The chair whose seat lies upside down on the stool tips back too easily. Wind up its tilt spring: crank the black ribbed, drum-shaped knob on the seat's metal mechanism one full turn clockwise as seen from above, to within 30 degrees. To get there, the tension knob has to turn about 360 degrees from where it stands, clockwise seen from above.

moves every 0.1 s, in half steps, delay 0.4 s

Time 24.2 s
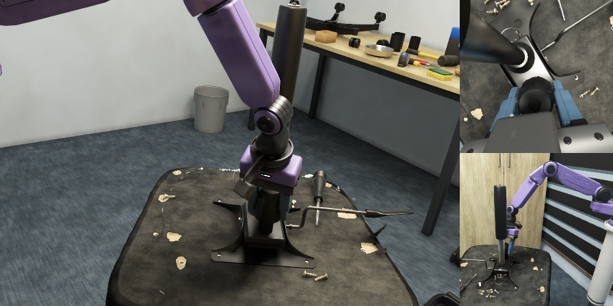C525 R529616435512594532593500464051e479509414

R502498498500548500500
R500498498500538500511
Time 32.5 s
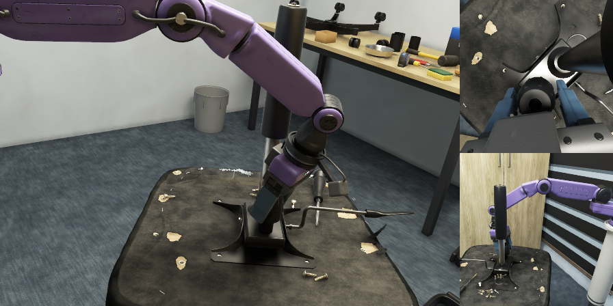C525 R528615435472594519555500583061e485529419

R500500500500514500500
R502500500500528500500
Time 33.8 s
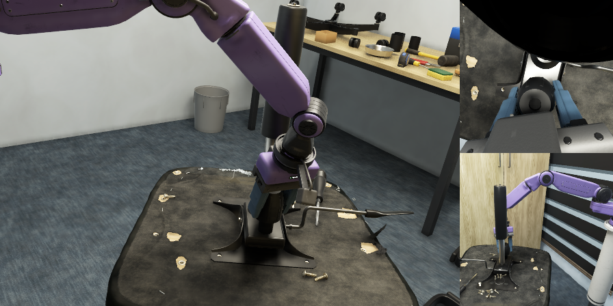C525 R528615435488594532594500535050e483519414

R502500498500556500500
R502500498500556500500
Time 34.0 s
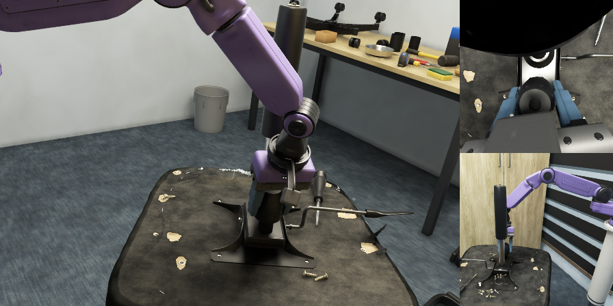C525 R528615435495594534599500515050e482516414

R502500498500556500500
R502500498500556500500
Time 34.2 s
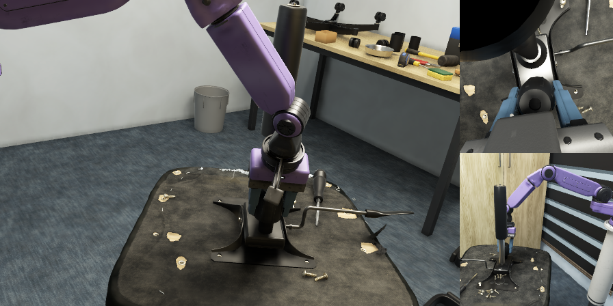C525 R529615435502594534600500495050e481513413

R502500498500558500500
R502500498500558500500
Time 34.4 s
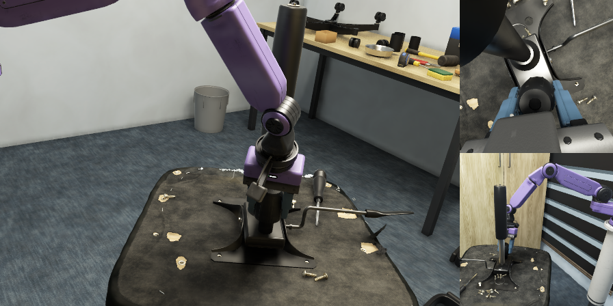C525 R529615435509594533597500474050e480511414

R502500498500554500500
R502500498500546500500
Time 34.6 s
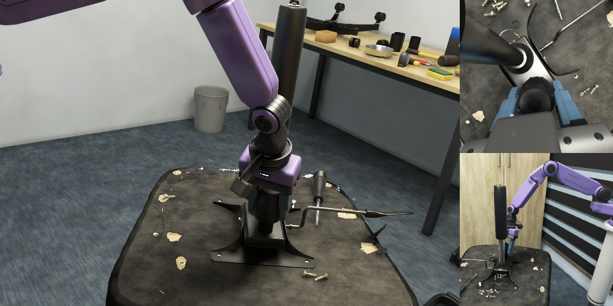C525 R529615435515594531589500455050e479508415

R502500498500536500511
R500500498500522500500
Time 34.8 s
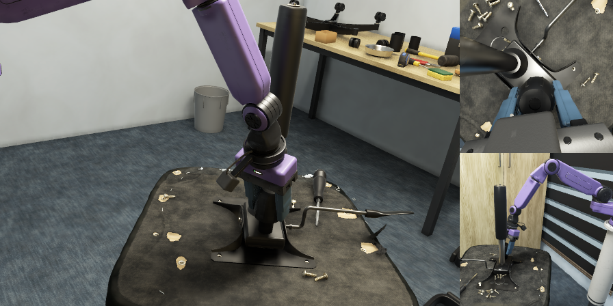C525 R529615435521594527578500438050e478506416

hold
R500502502500502500500
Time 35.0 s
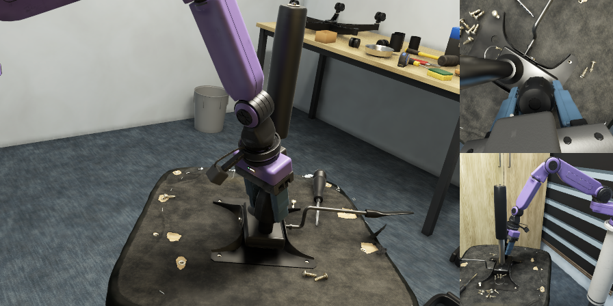C525 R529615435525594523568500426050e478505418

hold
hold
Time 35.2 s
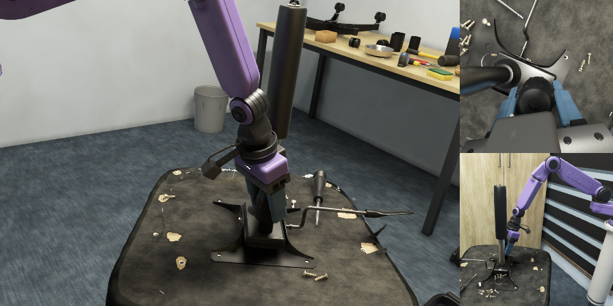C525 R529615435529594518554500416050e478504420

hold
R493482496
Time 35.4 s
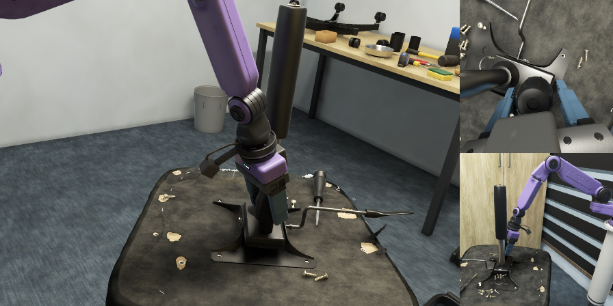C525 R529615435530594517550500414061e478504420

R486462491
R478448487
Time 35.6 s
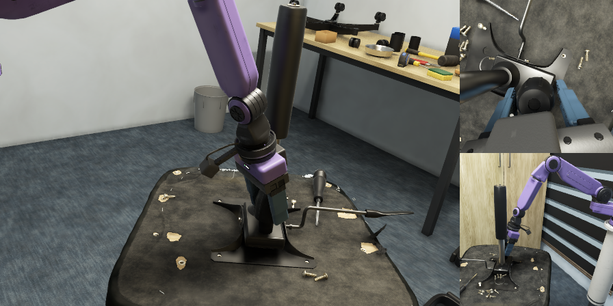C525 R529615435530594517550500413061e478504421

R474440486
R472434486
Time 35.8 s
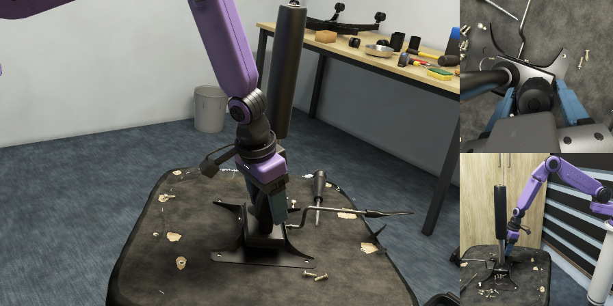C525 R529615435530594517550500413061e478504421

R473432484500500500533
R473434484
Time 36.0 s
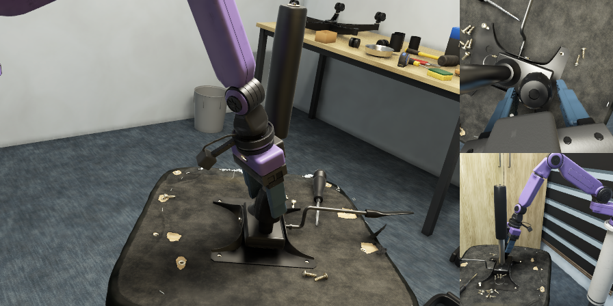C525 R527610434530594517550500413061e476500420

R473438484
R478448489
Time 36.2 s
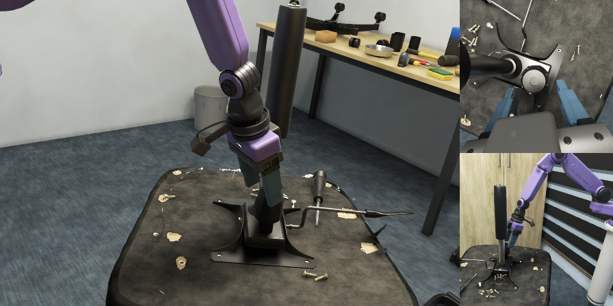C525 R524603432530594517550500413061e473494419

R485462493
R493482494
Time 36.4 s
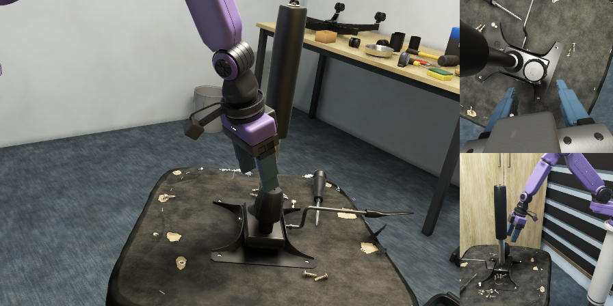C525 R521595430530594517550500413064e468487418

R498496498
hold
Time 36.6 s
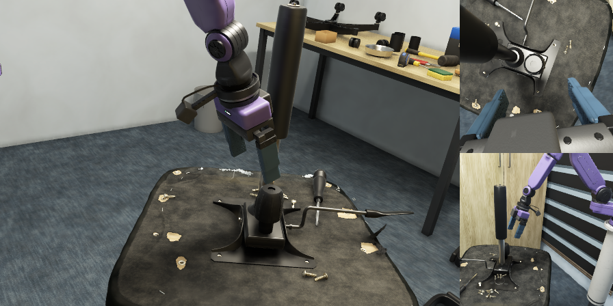C525 R519590429530594517550500413094e463481416

hold
hold
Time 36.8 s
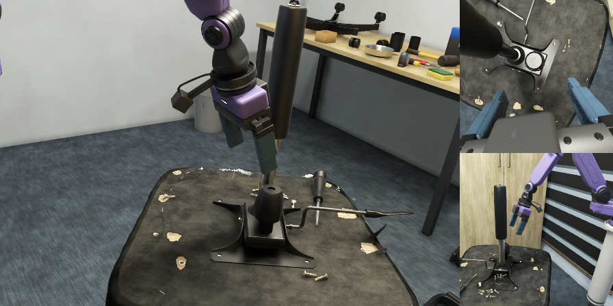C525 R517585428530594517550500413094e460478416

hold
hold
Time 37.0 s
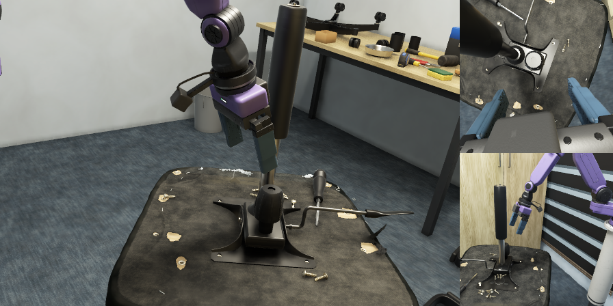C525 R517585428530594517550500413094e459477416

hold
hold
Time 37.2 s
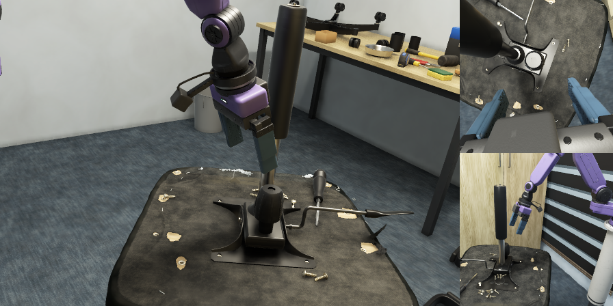C525 R517585428530594517550500413094e459477416

hold
hold
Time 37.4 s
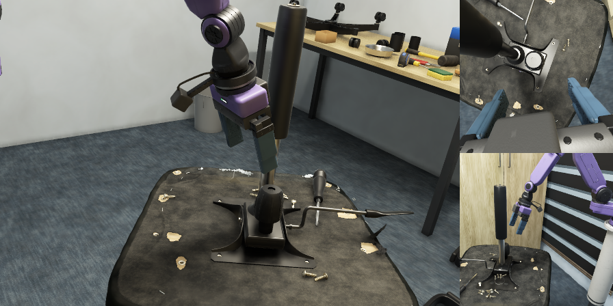C525 R517585428530594517550500413094e459477416

hold
hold
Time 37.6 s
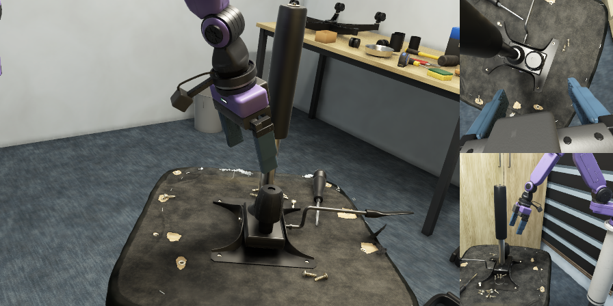C525 R517585428530594517550500413094e459477416

done
